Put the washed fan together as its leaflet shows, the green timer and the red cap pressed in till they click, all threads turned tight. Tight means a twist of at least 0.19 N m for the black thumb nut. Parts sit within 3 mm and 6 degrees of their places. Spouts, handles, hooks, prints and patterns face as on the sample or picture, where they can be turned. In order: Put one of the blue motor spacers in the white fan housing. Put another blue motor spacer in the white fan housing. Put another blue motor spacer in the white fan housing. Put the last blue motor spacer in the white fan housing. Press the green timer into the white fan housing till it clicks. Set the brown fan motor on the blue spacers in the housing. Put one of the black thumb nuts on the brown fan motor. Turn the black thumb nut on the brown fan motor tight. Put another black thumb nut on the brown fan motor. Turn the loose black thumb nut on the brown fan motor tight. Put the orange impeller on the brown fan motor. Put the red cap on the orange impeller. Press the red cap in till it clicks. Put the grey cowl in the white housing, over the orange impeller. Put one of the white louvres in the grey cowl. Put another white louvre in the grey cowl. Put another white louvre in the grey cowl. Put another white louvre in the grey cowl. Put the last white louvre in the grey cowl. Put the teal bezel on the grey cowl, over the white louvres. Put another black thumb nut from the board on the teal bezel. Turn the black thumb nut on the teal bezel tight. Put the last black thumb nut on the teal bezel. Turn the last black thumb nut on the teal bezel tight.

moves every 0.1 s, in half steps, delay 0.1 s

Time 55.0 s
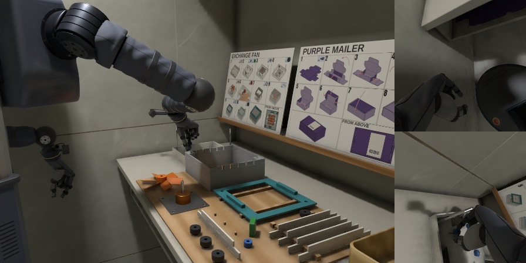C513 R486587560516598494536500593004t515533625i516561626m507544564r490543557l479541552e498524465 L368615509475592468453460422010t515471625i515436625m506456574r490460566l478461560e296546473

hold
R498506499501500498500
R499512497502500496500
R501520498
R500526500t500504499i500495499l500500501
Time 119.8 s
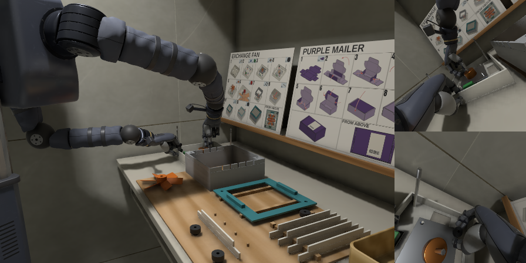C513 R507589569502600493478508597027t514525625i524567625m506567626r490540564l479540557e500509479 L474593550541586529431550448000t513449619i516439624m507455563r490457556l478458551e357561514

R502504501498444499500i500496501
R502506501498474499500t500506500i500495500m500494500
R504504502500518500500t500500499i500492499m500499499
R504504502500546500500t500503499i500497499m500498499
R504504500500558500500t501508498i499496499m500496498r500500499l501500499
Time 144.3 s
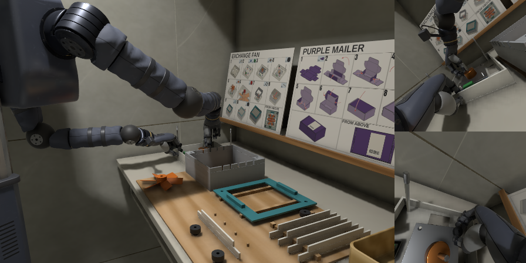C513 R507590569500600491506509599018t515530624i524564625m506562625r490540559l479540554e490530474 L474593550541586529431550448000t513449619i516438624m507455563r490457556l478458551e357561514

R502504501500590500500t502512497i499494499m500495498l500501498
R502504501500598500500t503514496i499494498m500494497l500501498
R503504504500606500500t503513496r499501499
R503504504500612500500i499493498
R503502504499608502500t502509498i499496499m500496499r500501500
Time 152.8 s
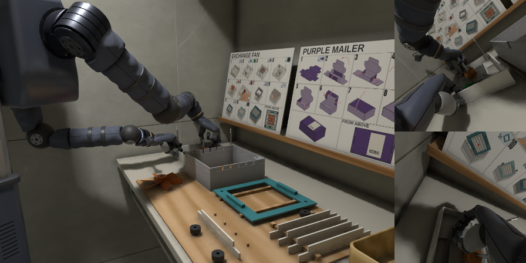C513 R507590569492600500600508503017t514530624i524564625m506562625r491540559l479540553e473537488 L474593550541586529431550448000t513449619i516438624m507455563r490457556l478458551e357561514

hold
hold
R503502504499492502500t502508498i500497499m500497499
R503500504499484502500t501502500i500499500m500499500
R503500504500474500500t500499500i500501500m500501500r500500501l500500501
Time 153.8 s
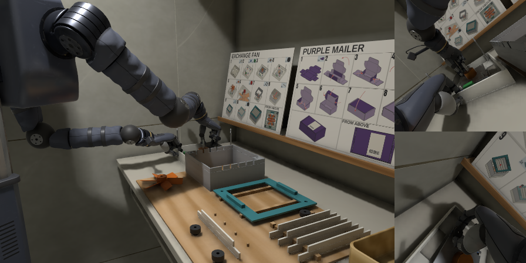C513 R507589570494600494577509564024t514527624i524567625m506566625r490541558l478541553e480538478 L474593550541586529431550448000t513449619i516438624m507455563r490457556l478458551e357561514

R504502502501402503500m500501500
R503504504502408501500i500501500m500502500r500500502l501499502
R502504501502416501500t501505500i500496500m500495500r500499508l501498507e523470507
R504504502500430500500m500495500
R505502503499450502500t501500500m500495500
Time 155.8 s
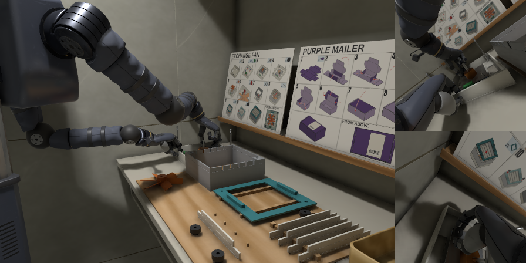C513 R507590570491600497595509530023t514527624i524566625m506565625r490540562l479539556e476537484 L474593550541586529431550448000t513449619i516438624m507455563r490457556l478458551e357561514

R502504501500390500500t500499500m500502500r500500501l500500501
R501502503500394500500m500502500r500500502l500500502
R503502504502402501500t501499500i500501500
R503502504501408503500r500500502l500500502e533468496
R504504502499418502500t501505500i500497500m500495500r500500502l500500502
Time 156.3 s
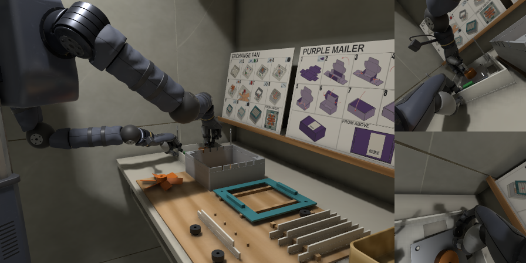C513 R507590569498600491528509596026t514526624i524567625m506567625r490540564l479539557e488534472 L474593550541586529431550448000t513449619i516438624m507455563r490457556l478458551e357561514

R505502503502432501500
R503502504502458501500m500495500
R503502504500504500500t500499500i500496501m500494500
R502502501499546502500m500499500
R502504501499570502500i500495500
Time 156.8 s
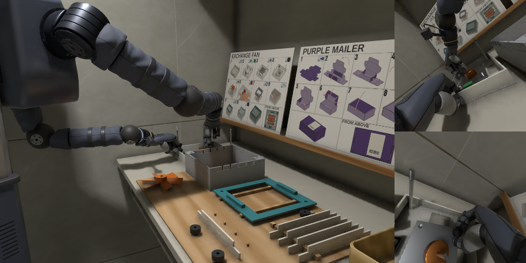C513 R507590569501600491497509600020t515527625i524563626m506562626r490540566l478539559e490529475 L474593550541586529431550448000t513449619i516438624m507455563r490457556l478458551e357561514

R504504500500582500500t501505499i500499499m500496498
R504504500500592500500t501510498i499497498m500493497r500501498l500500499
R504504500500600500500t501513497i499495498m500491497r500500497l501500497
R504504502500606500500
R504504502498612499500t500509498r500500497
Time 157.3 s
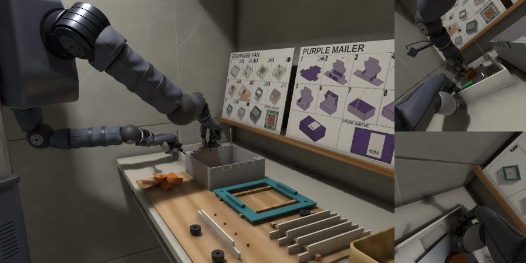C513 R507590569494600495572508569017t515530624i524562625m506563626r490540564l479539557e486535474 L474593550541586529431550448000t513449619i516438624m507455563r490457556l478458551e357561514

R504504502497604501500t500510497r500500497l501501498
R502504501500582500500t501512497m499491497l500500498
R502504501498552499500t501513496r500500497l500500498
R502504501497522501500t502511497l500500498
R502502501499506502500t502512497r500501497l500501498
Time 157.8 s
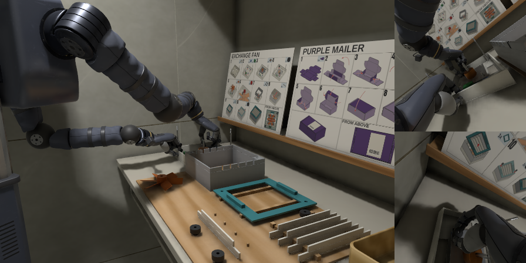C513 R507590570492600500600508502017t514530624i524561625m506563626r491540560l479540554e474536488 L474593550541586529431550448000t513449619i516438624m507455563r490457556l478458551e357561514

Rt502513497m500490496l500501498
R502504501i499495498l500501498
R502504501500496500500t501507498i499497499m500495498l500500499
R500502500500488500500t500501500i500499500m500499500r500500501l500499501
R500502500500480500500t500498500i500501500m500501500
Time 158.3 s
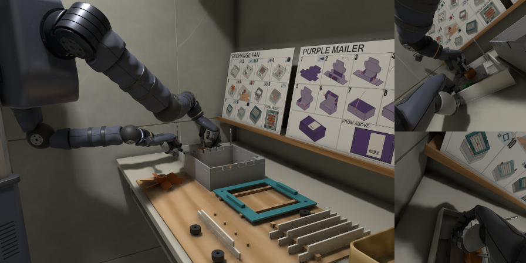C513 R507590569492600500600508503017t514530624i524561625m506563626r491541558l478541552e473536489 L474593550541586529431550448000t513449619i516438624m507455563r490457556l478458551e357561514

R501504503500472500500t500497500i500502500m500502500
R501504503499450502500t499496500i500504500m500504500
R501502503499416502500
R501502503500394500500t500499500e553492435
R502502501500390500500i500502500m500502500r500500502l501500502
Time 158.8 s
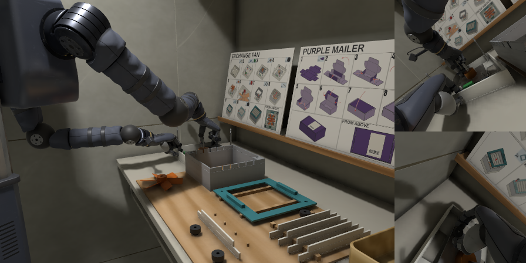C513 R507590569493600495584509553026t514525625i524566626m506568627r491541559l478540553e479538480 L474593550541586529431550448000t513449619i516438624m507455563r490457556l478458551e357561514

R504502502502400501500t501507500i499494500m500492499r499500507l501499507
R503502504502420501500i499494500
R504502504502452501500
R503502504501500503500t500503499m500497498
R502502501499544502500t500514495i499492497m500494496r500500499l500501498
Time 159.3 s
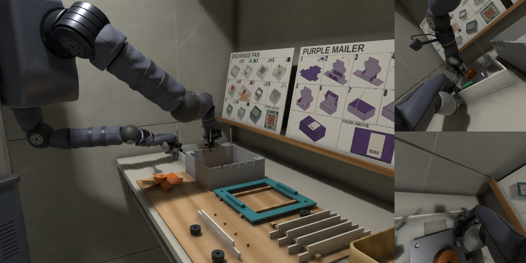C513 R507590569498600492532508594019t516529625i524563626m506563627r490541566l479539560e489533472 L474593550541586529431550448000t513449619i516438624m507455563r490457556l478458551e357561514

R502504501499578502500t502525491i498488495m500489494r500500497l500500497
R504504502500598500500t504529488i498485494m499485493l501500497
R504502502500610500500t505528489m499484493r500500497l501500497
R504502502500612500500t506524491i498489496m499485494r500500497e452500568
R504502502498592499500t506521493i498490497m500486495l501500498
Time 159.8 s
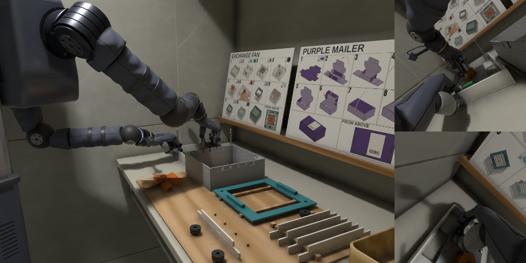C513 R507590570491600497591509540016t512532624i525561625m506564626r490540562l479539556e480538478 L474593550541586529431550448000t513449619i516438624m507455563r490457556l478458551e357561514

R503502499498564499500t507524491i497490497m500485494r500500497l500500498
R503502499498534499500t509527489i497489496m499483493l500500498
Rr500501497l500500498
Rl500501498
Rt510527489r500501498
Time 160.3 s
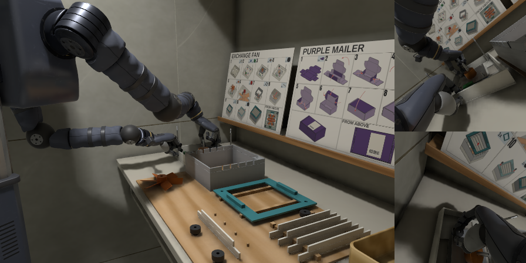C513 R507590570492600500600508501015t511532624i524561625m506564626r490541558l479539553e473535489 L474593550541586529431550448000t513449619i516438624m507455563r490457556l478458551e357561514

R503502499499498502500t508520493i498491497m499487495
R503500499499492502500t503507498i499497499m500495498r500500501l500500501
R503500499499486502500t500499500i500501500m500501500l500499501
R503500499499482502500t499498500i500502500m500502500
R503500499500480500500t499497500i500503500m500503500
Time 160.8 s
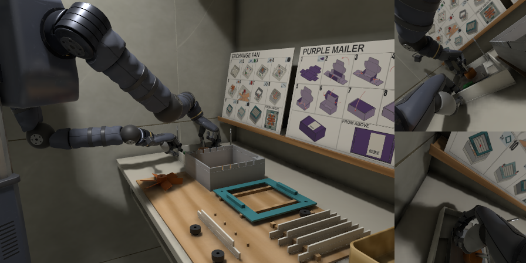C513 R507590570492600499599508508019t512530624i524562625m506566626r490541558l478540553e474536488 L474593550541586529431550448000t513449619i516438624m507455563r490457556l478458551e357561514

R502502501502480501500t499497500i500503500m500504500
R504504502501474503500t500497500i500503500
R503504504499440502500
R503502504500404500500t502499500m500500499r500500502l501500502
R502502501500392500500t503500500i499501500m500499499r500498503e555488440
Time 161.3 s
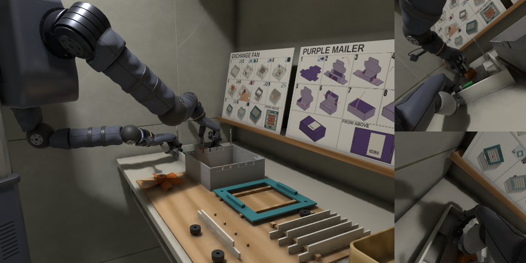C513 R507590569492600496589509545027t511526624i524567626m506570626r490541558l478539553e478537481 L474593550541586529431550448000t513449619i516438624m507455563r490457556l478458551e357561514

R502504501500392500500t503503500i499497500m500495499r500499507l501500506
R503502504502410501500t502504501i499494500m500494500
R503502504501434503500l500500504
R503502504501480503500t501504500i500499500m500495500
R504504502502528501500t501500500m500497500
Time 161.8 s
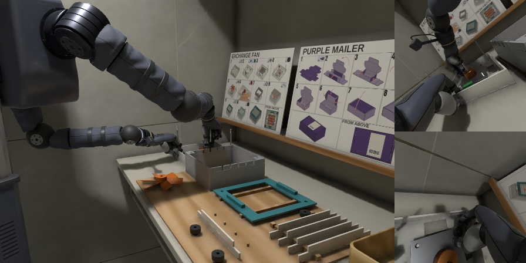C513 R507590569498600491530509595020t514528625i524564626m506564626r490540566l479539559e489533472 L474593550541586529431550448000t513449619i516438624m507455563r490457556l478458551e357561514

R502504501500566500500t501510497i499494498m500496498
R502504501499592502500t503520494i499488497m500492496r500500497l501500497
R501504503500608500500t504529489i498484495m500486493
R504504502498614499500m499485493r500500497
R504502500498600499500t508527489m499484493r500500497l501500497e455494567
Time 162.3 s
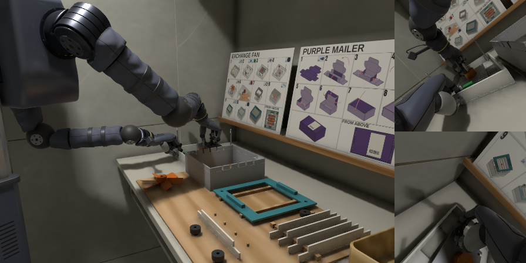C513 R507590570492600496587509548015t510532624i525560625m507564625r490540563l479539557e482537477 L474593550541586529431550448000t513449619i516438624m507455563r490457556l478458551e357561514

R503502499498576499500t512526490r500500497
R504502497498546499500t514526490
R504502497498520499500t515526490r500500497l500500498
hold
Rt516526489i496488495m499483492r500501497l500501498
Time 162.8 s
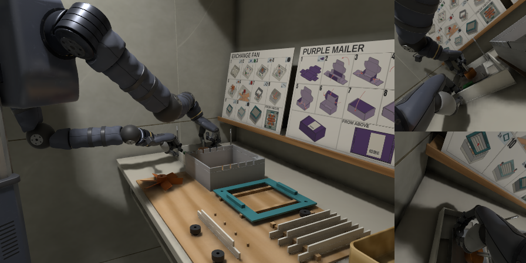C513 R507590570492600501600508502013t507533623i525559625m506564625r490540559l479539554e473536489 L474593550541586529431550448000t513449619i516438624m507455563r490457556l478458551e357561514

Rt516525491m499484493
R504502497499496502500t508512497i498494498m499492497r500500499
R504500497499488502500t499500500i501500500m500500501r500499501l500499501
R504500497497484501500t499499500i500501500m500502500
R503500499497482501500t500497500i500503500m500503500
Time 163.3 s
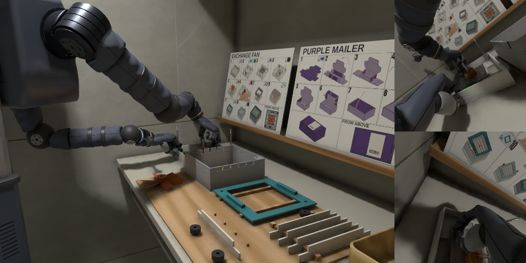C513 R507590570492600500599508508016t507532624i526560625m506565626r491540558l479539553e474536488 L474593550541586529431550448000t513449619i516438624m507455563r490457556l478458551e357561514

R503502499499482502500t500497499i499504499m500504499
R503502499500482500500t503495500i499506500m500504500r500500502l500500502
R504504502500456500500t505496501i499506500m500502500r500500503 Lt512472481
R503502504499414502500t506497501i498504500m500499500l500501504
R504502502499392502500t505499501i499501500r500500502l500500503e554490437
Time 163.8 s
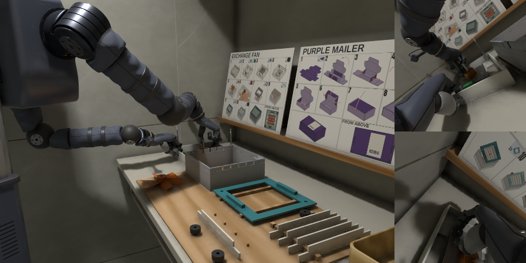C513 R507590569492600496592509538027t510526624i525568625m506570626r491539561l479539555e477537483 L474593550541586529431550448000t513449619i516438624m507455563r490457556l478458551e357561514

R502504501502390501500r499501504l500500503
R501502503502404501500t502505500i500496500m500495500r499501504l500500503
R503502504502424501500i500496500m500495500
R503502504502460501500t501505500i500495500m500495500
R503502504502508501500t500504500i500496500m500500499r500500501
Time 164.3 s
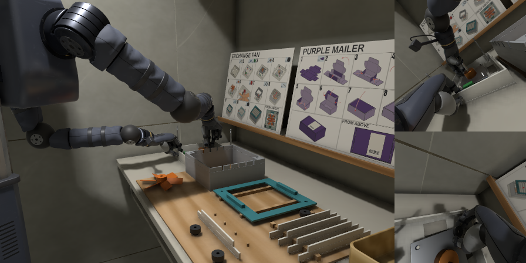C513 R507590569498600492532509594021t515529624i524566625m506565626r490540565l478539559e488533472 L474593550541586529431550448000t513449619i516438624m507455563r490457556l478458551e357561514

R502502501499552502500t500499500i500495500
R502504501499584502500t501505499i499498500m500496499
R504504502500602500500t503515495i498493497m500490497r500500498l501500498
R504504502498610499500t504524491i498490496m500486495r500500497e454510555
R504504502498608499500t505528489i498487495m499485494l501500497
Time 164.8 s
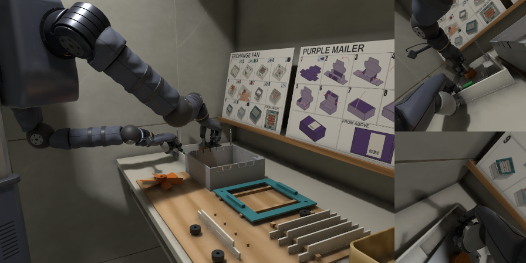C513 R507590569492600496583509555017t514531624i524563625m507564625r490540565l479539559e483537476 L474593550541586529431550448000t513449619i516438624m507455563r490457556l478458551e357561514

R503502499498586499500t506526490i498489496m499484493r500500497
R503502499500558500500t509526490i498491497r500500497l501500497
R503502499500530500500t512524491m499483493
Rt514524491r500500497l500501498
Rt516524491m498482492l500500498
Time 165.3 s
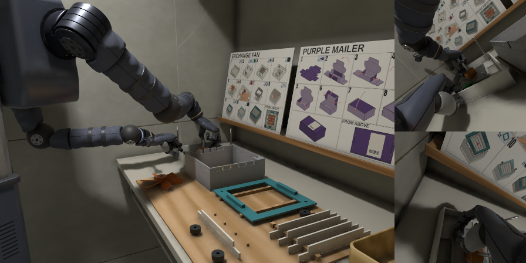C513 R507590570492600501600508502014t507534623i525560624m507565626r490540561l479539555e473536488 L474593550541586529431550448000t513449619i516438624m507455563r490457556l478458551e357561514

hold
R503502499499498502500t511516495i498494498m500488495r500500499l500500499
R503500499499492502500t502504499i499499499m501497499r500500501l500500501
R505500498499484502500t499499500i500501500m501501500
R505500498499474502500t499498500i500502500m500502500
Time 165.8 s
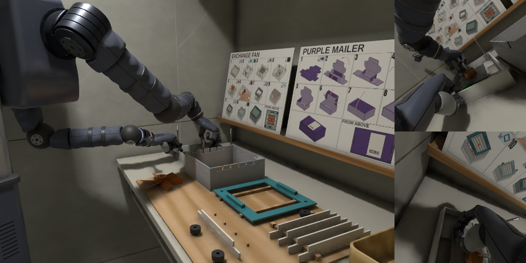C513 R507590569492600500599508506015t507533623i525561624m506566626r490540559l478540554e474536488 L474593550541586529431550448000t513448619i516438624m507455563r490457556l478458551e357561514

R503500499499456502500t500497500i500503500m500503500
R502502501499422502500t500497500i500503500m500504500e543500446
R501502503500394500500i500503500
R502502501500388500500i500501500m500501500
R501502503502394501500t508504501i498498501m500494499r500500506l501499505
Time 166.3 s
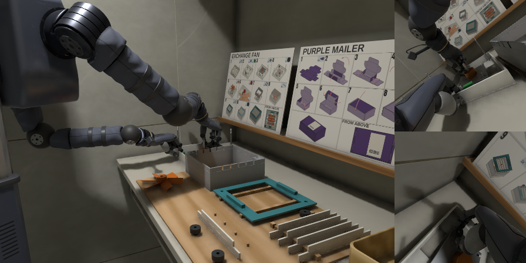C513 R507590569494600493575509566024t507529623i525565625m506570626r490540560l478540555e482537477 L474593550541586529431550448000t513448619i516438624m507455563r490457556l478458551e357561514

R502500505502414501500
R503502504502440501500i499497501m500494500
R501502503502488501500t503499500i499500500m500495500
R501502503502534501500t502513496i499494498m500495498r500501499l500501499
R499504502501572503500t503526491i498488496m499490495r500500497l500500498
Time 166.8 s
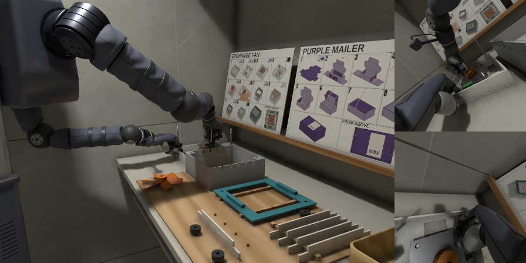C513 R508590569497600492538509592020t514529625i524564626m506564626r490540566l479539560e489533472 L474593550541586529431550448000t513448619i516438624m507455563r490457556l478458551e357561514

R502504501499596502500t504535485i498483494m499485492l501500497e468518529
R504502502500608500500r500500497l501500497
R504502502498612499500t511532486i497484494m499483493r500500497
R502502501498596499500t515532486m499483492r500500497l500500497
R503502499498570499500t519531487i497488495m499481491r500500497l500500498
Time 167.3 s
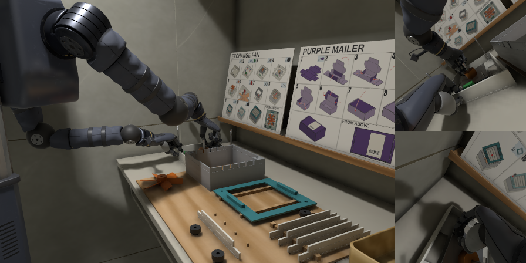C513 R507590569491600498596509526012t502535622i524558624m506565625r490540562l479539556e479537481 L474593550541586529431550448000t513448619i516438624m507455563r490457556l478458551e357561514

R501500498498540499500t521530487m499480491r500500497l500500498
Rt523530487r500501497l500501498
R500500500499504502500t524530487i497488495m497479490
Rt525530486l500501498
Rt522526490i497490496m496481492
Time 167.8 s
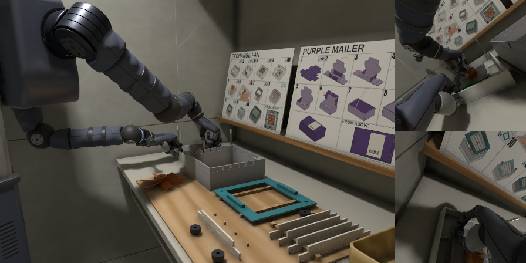C513 R508590569492600500600508502010t501536621i525557624m510566625r490540558l479540552e473536488 L474593550541586529431550448000t513448619i516438624m507455563r490457556l478458551e357561514

R501500498499494502500t510511498i498496499m498492498l501500500
R504498497499484502500t499500500i500501500m499500500l500500501
R504498496499474502500t499498500i500502500m501502500r500500501
R504500497499466502500t500498499i500503499m500503499e524502470
R503500499499450502500t500497499i500503499m500504499
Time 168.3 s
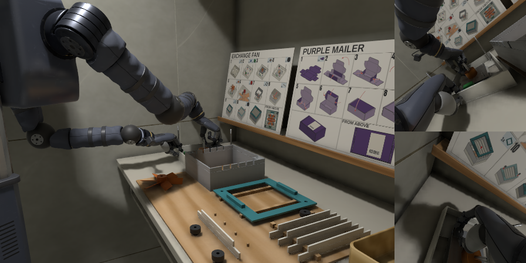C513 R508590569492600499598508516015t500534622i526561625m509567625r491541558l478540553e475537485 L474593550541586529431550448000t513448619i516438624m507455563r490457556l478458551e357561514

R502502501499432502500t506492501i499506500m499505500r500500502l500500502
R502502501500422500500t510492503i499507501m498501501
R502502501500422500500t511494502m498498500r499501504l501499505
R501502503502436501500t508497502i499503501r499500504
R501502503502454501500t505499501l501499504
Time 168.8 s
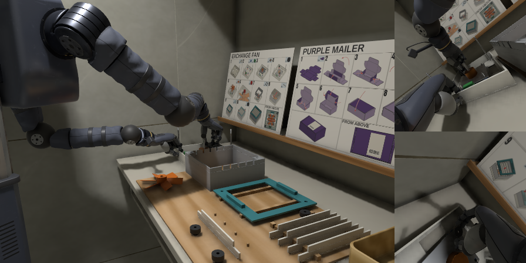C513 R508590568495600493569509572028t511525624i524569625m507570625r490541561l479540556e484537474 L474593550541586529431550448000t513448619i516438624m507455563r490457556l478458551e358561514

R501502503502472501500r500500502l500500502
Rt502500500r500500502l500500502
Rr500500502
hold
hold
R502484501
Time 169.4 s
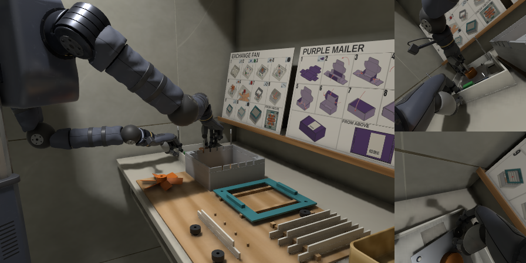C513 R508590568495600493556508582029t515525624i524569625m507569625r490541565l479539560e486535472 L474593550541586529431550448000t513448619i516438624m507455563r490457556l478458551e358561514

R502464501e514484498
R503436499497502501500e521476497
R502420492497504501500t500498500i500501500m500502500e523478494
R501432471500512500500e522488475
R499460444500522500500
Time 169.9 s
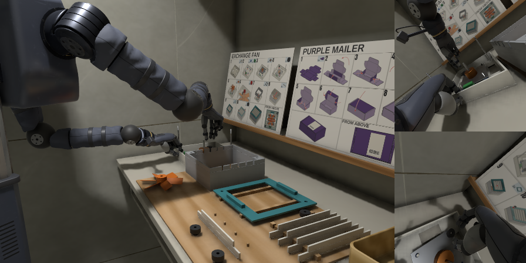C513 R508577567495600493557508581029t515524624i524569625m507569625r490541566l479539560e491531471 L474593550541586529431550448000t513448619i516438624m507455563r490457556l478458551e358561514

R502484411500536500500
R502496389500546500500
R499502377500552500500
R499504372500554500500
R500504370500554500500
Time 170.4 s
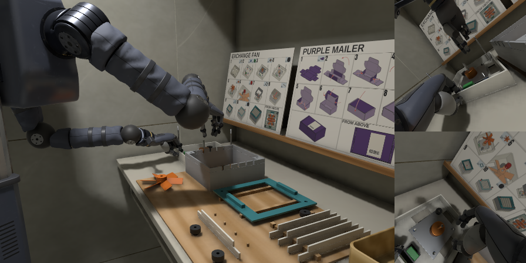C513 R508570542494600496582507556032t514523624i524570626m507571625r490541566l479539560e494534450 L474593550541586529431550448000t513448619i516438624m507455563r490457556l478458551e358561514

R502504371498554499500e499494408
R502504371498554499500e498488410
R500504370498554499500e493484411
R500504370498554499500e490478412
R502504371498554499500
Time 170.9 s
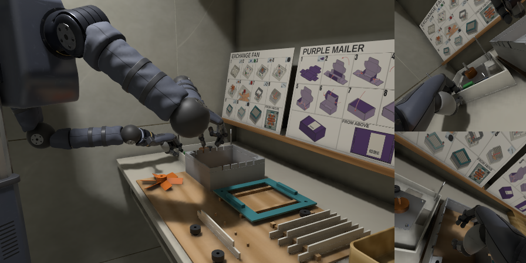C513 R507571506495600500599505509032t514523624i524570626m507571625r490541566l479539560e493533424 L474593550541586529431550448000t513448619i516438624m507455563r490457556l478458551e358561514

R499504372497554501500
R499504372497554501500
R500504370498554499500
R500504370496554498500
R500504370496554500500
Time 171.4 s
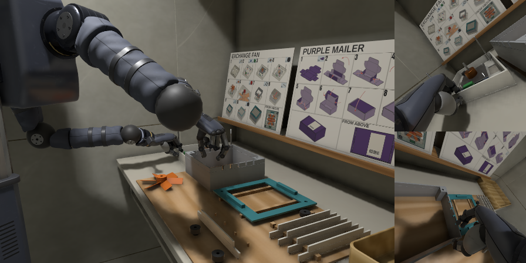C513 R507571471497600503591504459032t514523624i524570626m507571625r490541566l479539560e488522399 L474593550541586529431550448000t513448619i516438624m507455563r490457556l478458551e358561514

R500504370497554501500
R500504370498554499500
R501502369496556498500e404500434
R501502369496556500500e403502447
R501504369496554500500e405500457
